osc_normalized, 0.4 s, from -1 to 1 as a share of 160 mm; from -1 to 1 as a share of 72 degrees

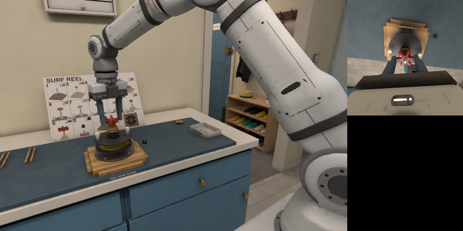R 607 243 164, 0 0 -100, 13 -99 0, 49. Camera -42 404 381, 80 -50 -31, -53 -85 -1

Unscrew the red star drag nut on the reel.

[0.000, 0.000, 0.000, 0.000, 0.000, 0.000, -0.10]
